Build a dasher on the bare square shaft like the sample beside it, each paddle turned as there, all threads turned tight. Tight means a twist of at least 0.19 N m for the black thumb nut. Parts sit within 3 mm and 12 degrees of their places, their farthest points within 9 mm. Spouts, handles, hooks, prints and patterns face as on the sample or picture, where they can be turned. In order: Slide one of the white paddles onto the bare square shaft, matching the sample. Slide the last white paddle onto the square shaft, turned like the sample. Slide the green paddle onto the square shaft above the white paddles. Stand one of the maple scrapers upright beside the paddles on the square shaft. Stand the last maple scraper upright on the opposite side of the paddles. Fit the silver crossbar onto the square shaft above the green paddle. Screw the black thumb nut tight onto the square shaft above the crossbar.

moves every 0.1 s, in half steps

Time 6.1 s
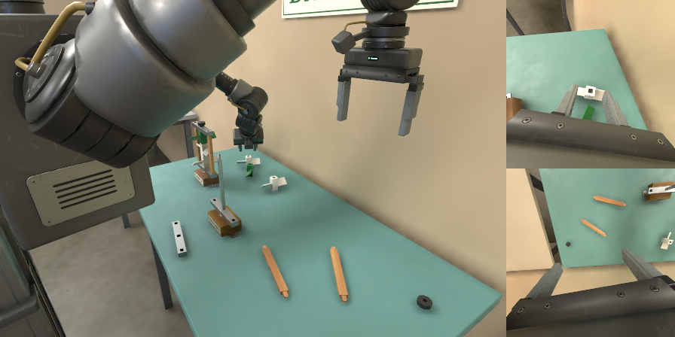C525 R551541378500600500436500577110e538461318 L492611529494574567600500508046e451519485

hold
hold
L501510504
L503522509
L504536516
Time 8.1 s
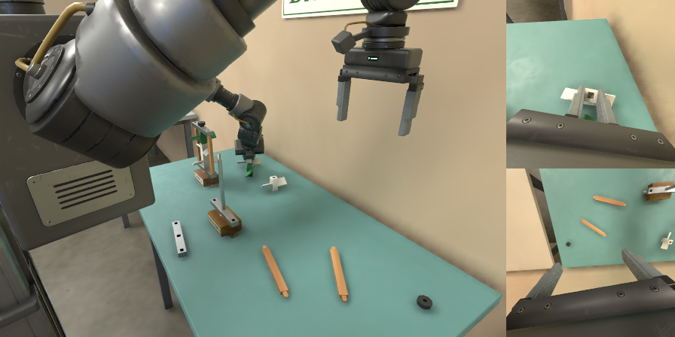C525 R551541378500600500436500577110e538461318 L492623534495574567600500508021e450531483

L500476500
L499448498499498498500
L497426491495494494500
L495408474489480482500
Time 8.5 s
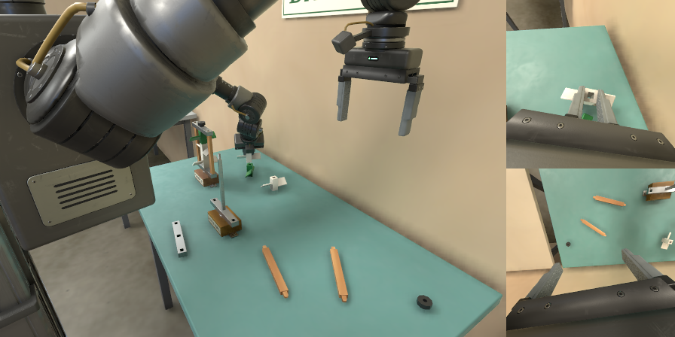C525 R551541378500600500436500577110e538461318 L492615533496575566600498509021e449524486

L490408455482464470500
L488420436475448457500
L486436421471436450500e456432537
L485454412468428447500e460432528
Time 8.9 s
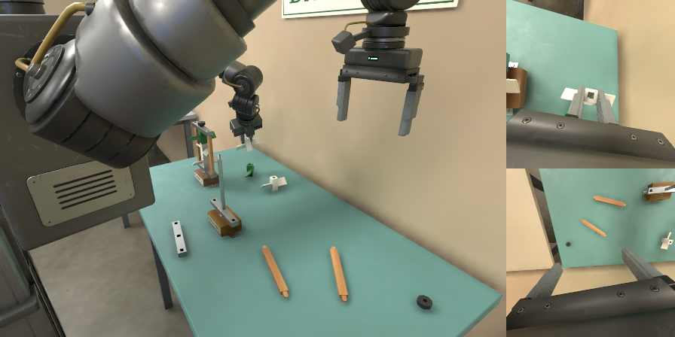C525 R551541378500600500436500577110e538461318 L491599522498584554589477539021e441510494

L484462407466422448500e459438525
L484466406462420451500e459452525
L484464406461418455500e457464527
L484464407460416461500e458462523
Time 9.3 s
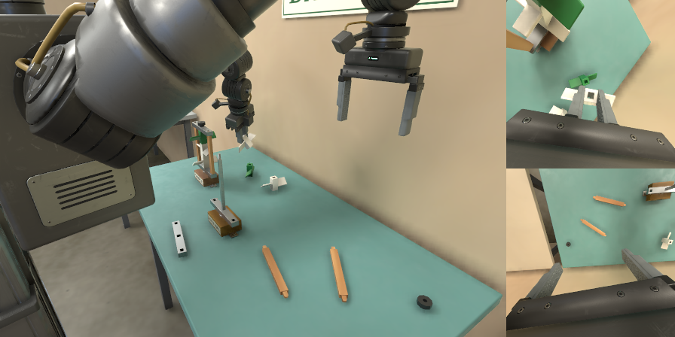C525 R551541378500600500436500577110e538461318 L488593507504593537553467578021e434499499

L484466407458414466500e458472523
L484464406457412470500e458474521
L485464404455412476500e458480521
L484462407453412482500e458486521
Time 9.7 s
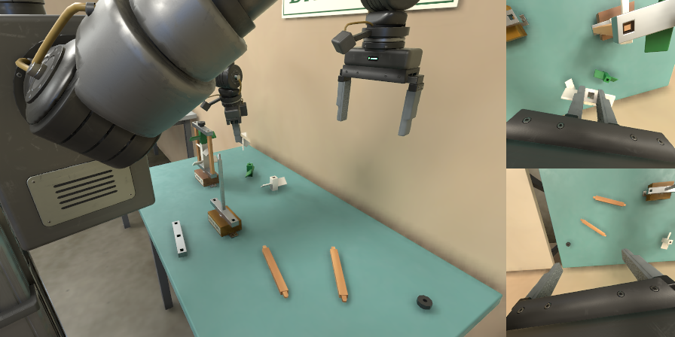C525 R551541378500600500436500577110e538461318 L485585487512598513489489599021e426494503

L484462406450412485500
L484462406450412491500
L484462406449412495500
L484460406448412501500
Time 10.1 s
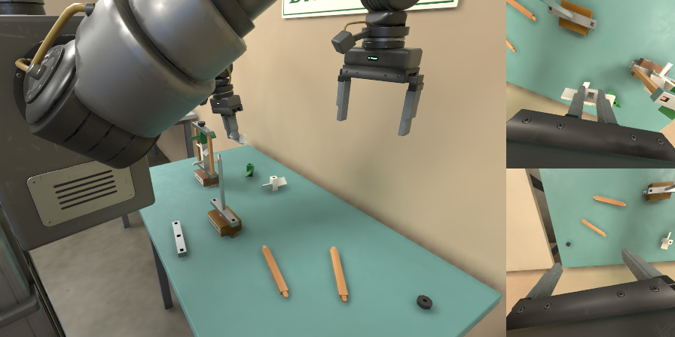C525 R551541378500600500436500577110e538461318 L482577469519598490437520575021e418495507

L484460406444414506500
L484460406442418512500
L484460407441418516500
L484458406442420520500
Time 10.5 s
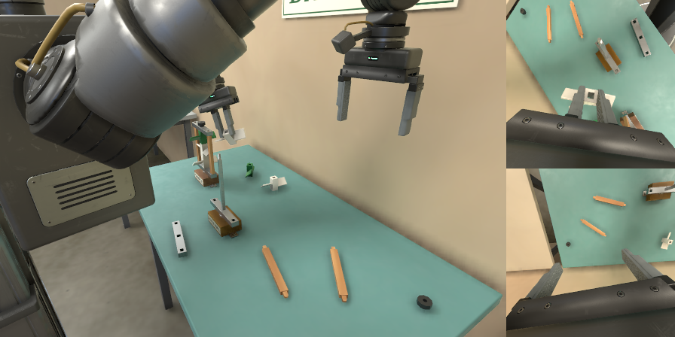C525 R551541378500600500436500577110e538461318 L479569452526591468408533519021e412500511

L486458406441424524500
L485464410440428526500
L487472417441434528500
L489484434453450524500
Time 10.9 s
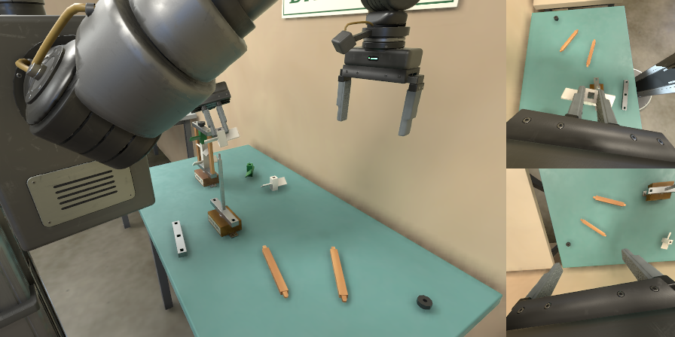C525 R551541378500600500436500577110e538461318 L477562435532580449408514464021e409507513

L493496454466466517500
L497504476481482509500
L498506491
L501504498
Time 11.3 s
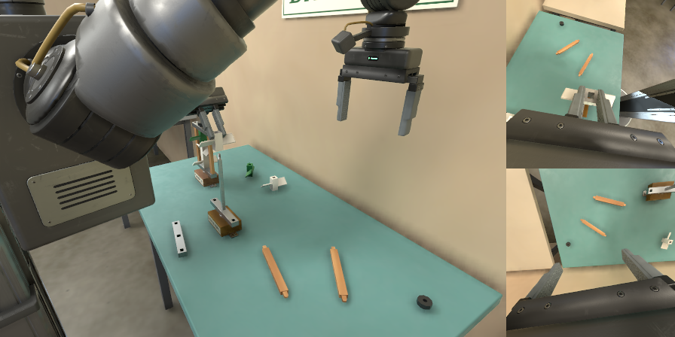C525 R551541378500600500436500577110e538461318 L476562429535574442414500449021e408512513

hold
hold
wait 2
L499504502
L501508502500498500500
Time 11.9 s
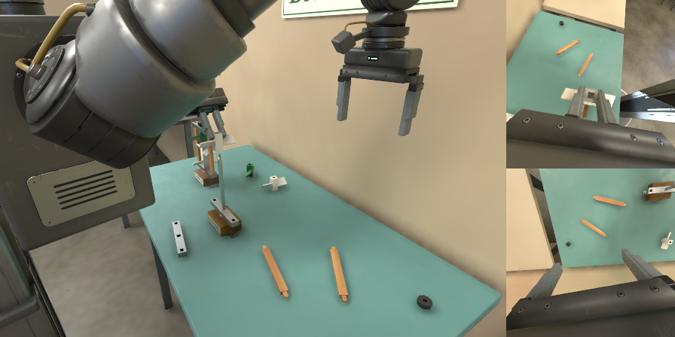C525 R551541378500600500436500577110e538461318 L476563429535574442414500449021e409513513

L501518502
L502526501
L502536501
L502544501e504524501
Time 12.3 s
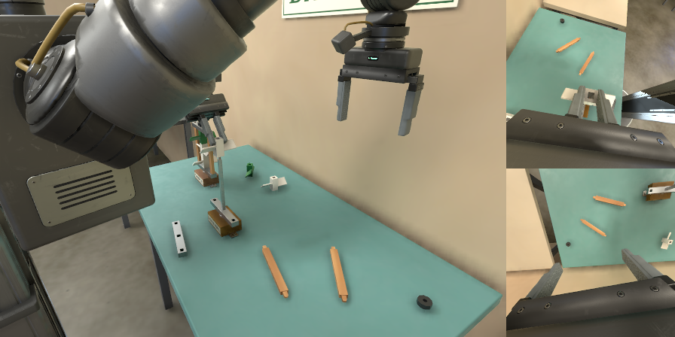C525 R551541378500600500436500577110e538461318 L476567429535574442415500448021e409516513

L500562500
L500582500
L498600499
L499606502
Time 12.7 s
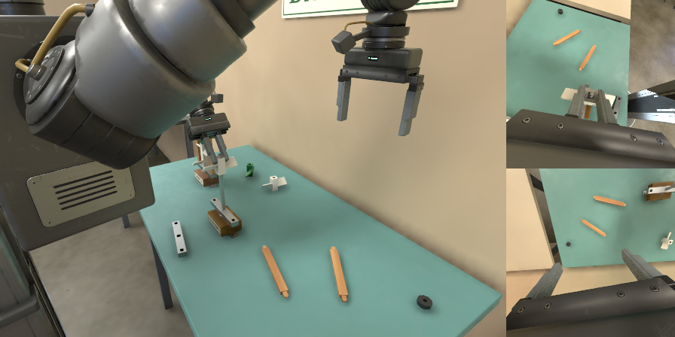C525 R551541378500600500436500577110e538461318 L476582429535574442415500448021e409526513

L498610501
L498606499
L498594499e493558488
L500576500
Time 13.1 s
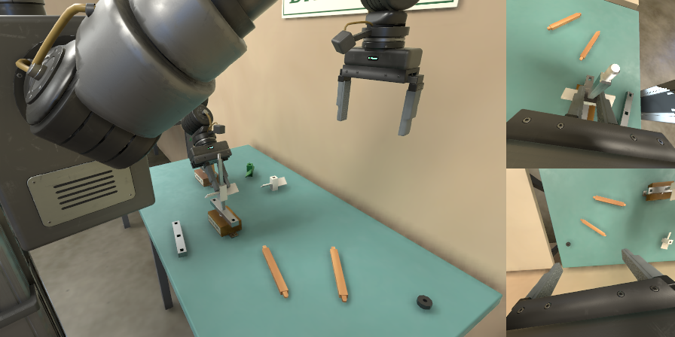C525 R551541378500600500436500577110e538461318 L476602429535574442415500448021e407541511

L499548502
L500524500
hold
hold
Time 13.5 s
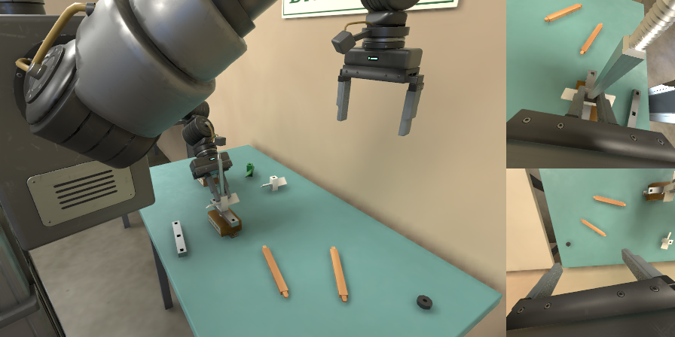C525 R551541378500600500436500577110e538461318 L476609429535574442415500448021e407545510

hold
L500500500500500500512
hold
hold
hold
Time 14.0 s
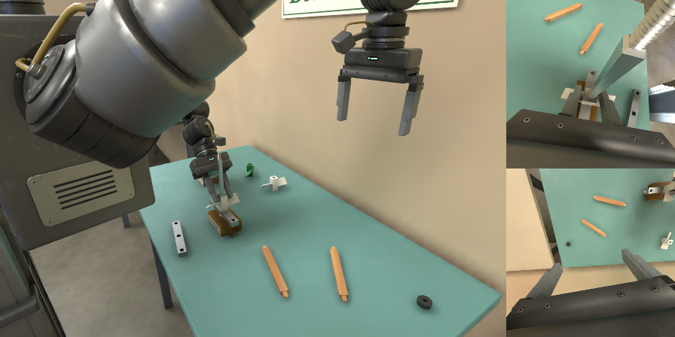C525 R551541378500600500436500577110e538461318 L476609429535574442415500448033e407545510

hold
hold
R497506510502496501476 L496494505
R491516524504492501460 L492486514
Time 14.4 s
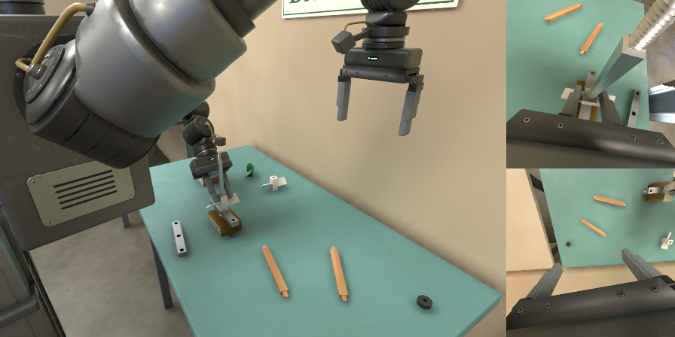C525 R551541378500600500436499577110e538461318 L476609429535574442415500448033e406545510

R483536551510482503460 L485472529
R475552576515472505460 L479460544502498501500
R469566595519464506460 L475448561502494501500
R465572604521462506500e525544556 L480438575502488501500
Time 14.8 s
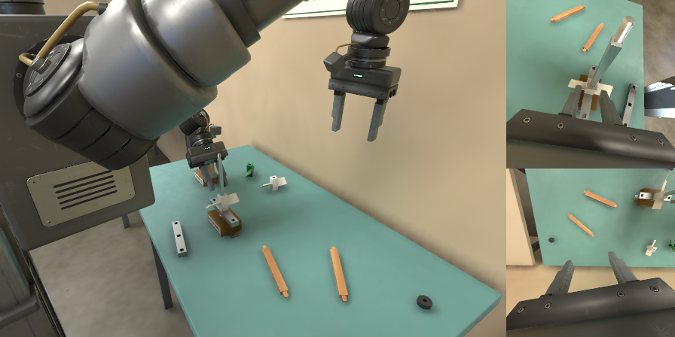C525 R548548389497600507426493567064e542467325 L473603435536574443415500447033e399538513

R463576610524460505500e523548563 L486432590499482502500
R462576612524460503500 L492426598499476502500
R462576612527460502500 L494426603502472501500
R463576610527460500500 L494426605502472501500
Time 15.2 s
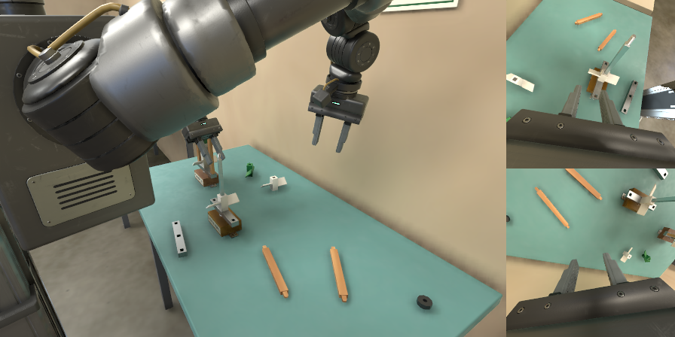C525 R540565412490597521410482541046e546477338 L470588455543575450424500435033e385528518

R465576611528462498500e513566569 L496426603500472500500
R462576612528462498500e505564573 L497428599498472499500
R462574612528462496500 L498438585498476499500
R463574610529462494500 L496452568498482499500
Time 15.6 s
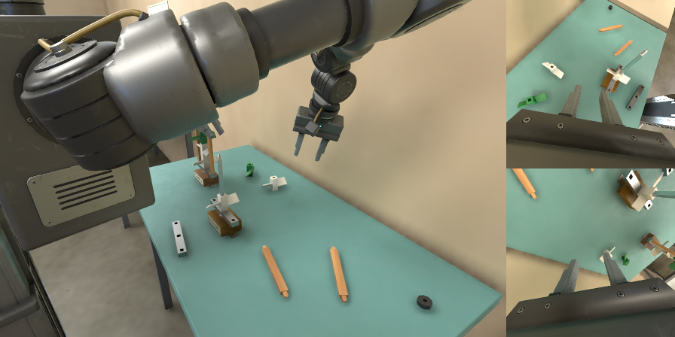C525 R532579433484593534403478513046e547490352 L469575474552575458438500422033e373520518

R464576612530464492500 L498470541501490498500
R465576611530464492500e486578575 L500486521500494500500
R465574611530464490500e477576577 L500496506500498500500
R465574611533466489500e471584575 L501498502
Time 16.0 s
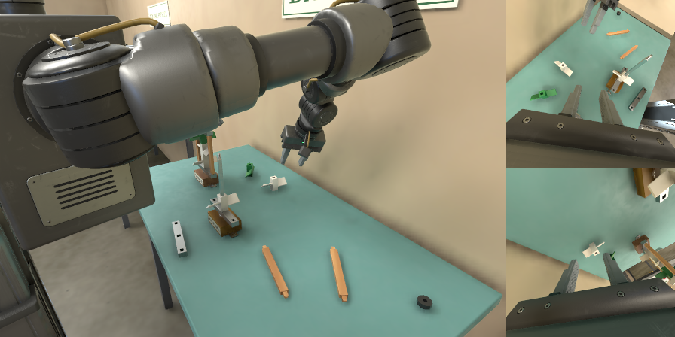C525 R525593454478586546403483486046e545504366 L469570480554574461442500419033e370518518

R465576611533468489500e468588572
R466570607531468488500
R471560591526472489500
R478548573522478490500
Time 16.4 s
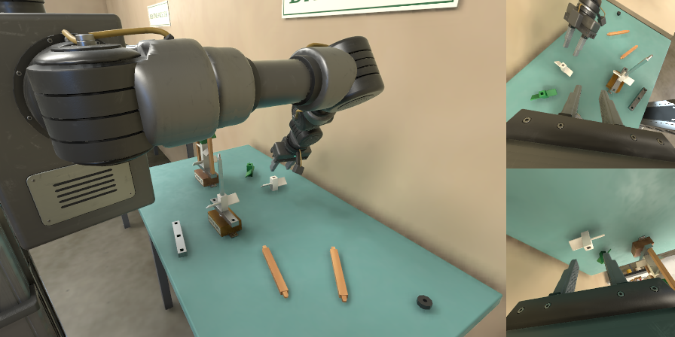C525 R518607474472578557407494463046e537521380 L469570480554574461442500419033e370517518

R486530546517488493500
R493516523
hold
hold
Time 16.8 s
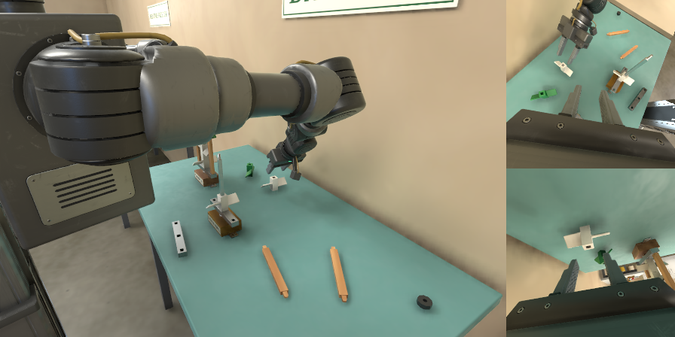C525 R516611481472574561409500458046e534527384 L469570480554574461442500419033e370517518

R502500501
R502500501500498500500
hold
hold
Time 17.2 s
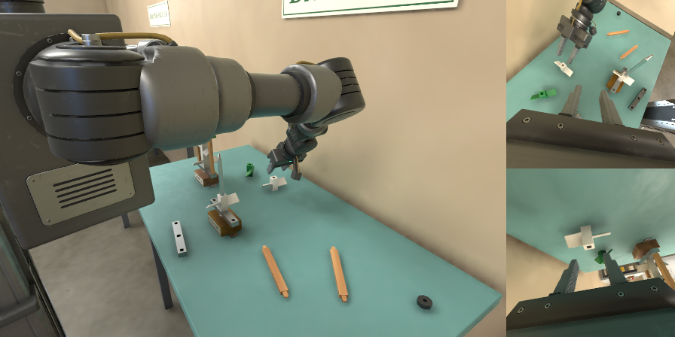C525 R517611481471574560410500457046e533527384 L469570480554574461442500419033e370517518

hold
R499508504
R497520510
R496534513
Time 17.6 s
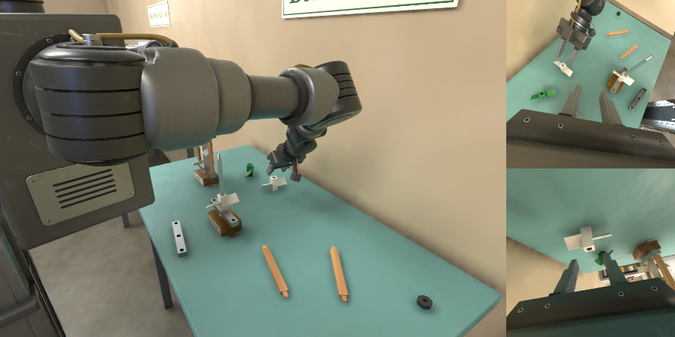C525 R516614482471574560410500457046e533528384 L469570480554574461442500419033e370517518

R495540515
R493542515
R493536515500502500488
R497526510
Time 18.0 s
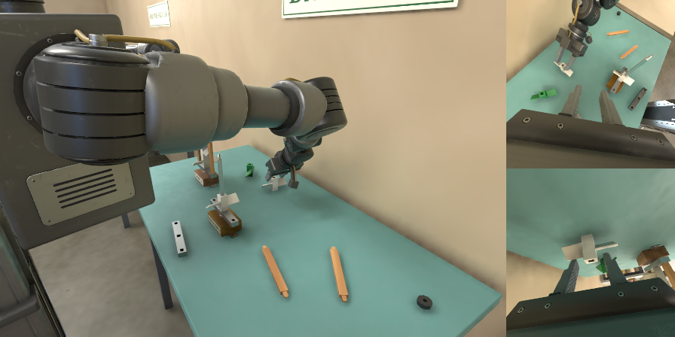C525 R515621485471574560409499458039e528535388 L469570480554574461442500419033e370517518

R496516505
hold
hold
hold
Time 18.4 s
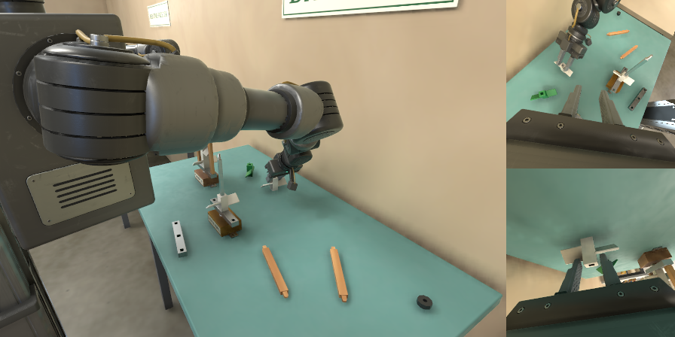C525 R515623485471574560409500458034e527537389 L469570480554574461442500419033e370517518

R502500499500500500484
hold
hold
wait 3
R498492499
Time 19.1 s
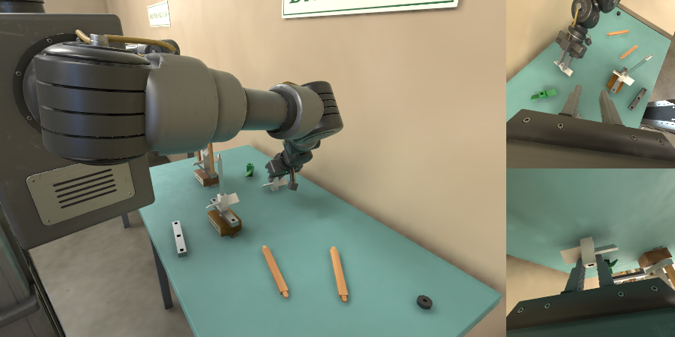C525 R515623485471574561409500458022e527537389 L469570480554574461442500419033e370517518

R497480497501498498500
R491458489497490495500
R482438476494480492500
R465420456489462488500
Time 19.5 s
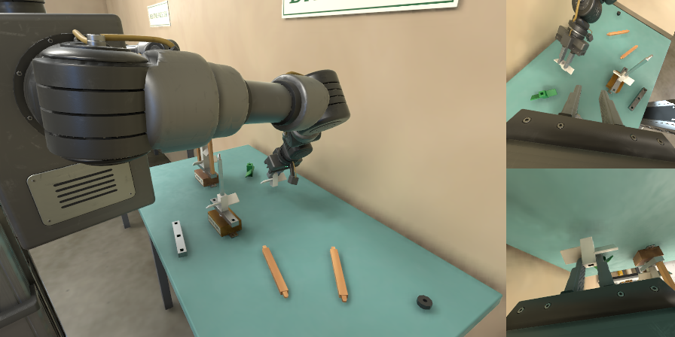C525 R514616483470576558412502453022e529530388 L469570480554574461442500419033e370517518

R449412434484446483500
R439408419483432480500
R433408411482424482500
R431406408483420489500
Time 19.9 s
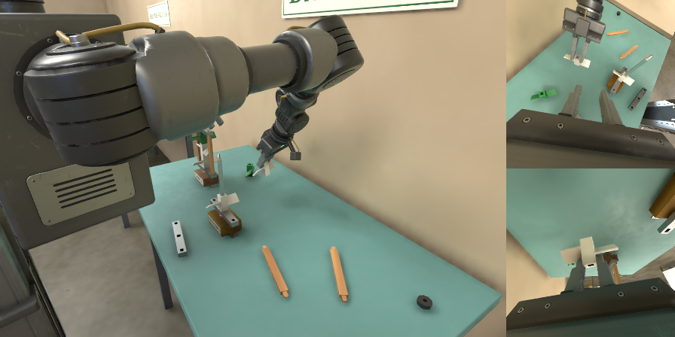C525 R505601471462584540433505426022e531508387 L469570480554574461442500419033e370518518

R431406408485418493500e474398505
R431404408487418500500e470408502
R431404408489418507500
R431400408492418514500
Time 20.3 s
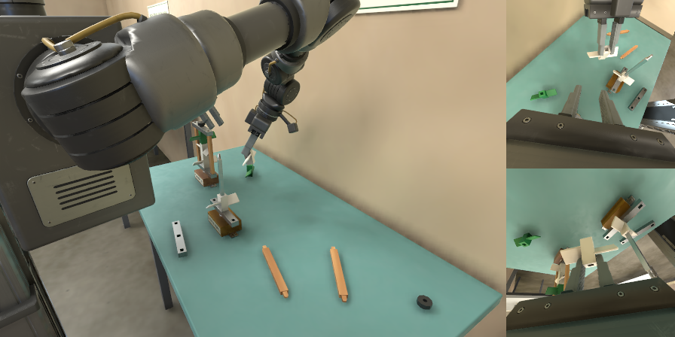C525 R490581452451587506486499401022e526489387 L469570480554574461442500419033e370518518

R433402409492420519500
R435412411495424524500
R439428419496430528500
R452456436496446526500
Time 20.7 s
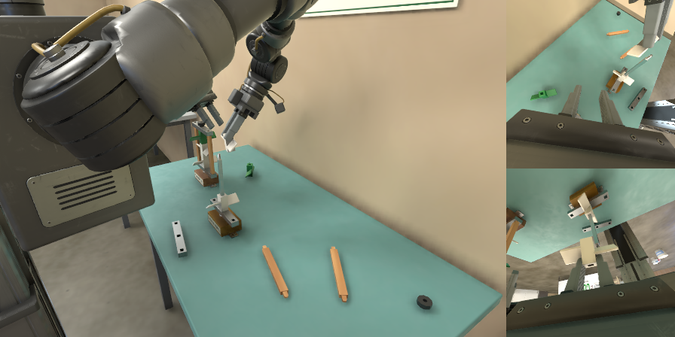C525 R478564435445580477536498407022e520477386 L469570480554574461442500419033e370518518

R468482455496462520500
R484500476497480510500
R493506489
R499504498499498502500
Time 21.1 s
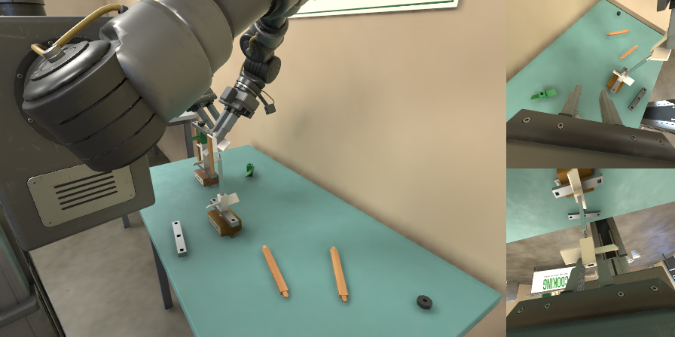C525 R474562429443575466551500414022e517476388 L469570480554574461442500419033e370518518

hold
hold
hold
hold
R498504501
